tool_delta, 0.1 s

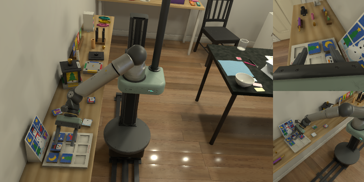R -249 880 673, -9 59 -81, -99 0 12, 66. Base. Camera 1799, 6 63 78, 100 -10 0

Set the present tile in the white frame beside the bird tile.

R481526456484501511500 B500500500
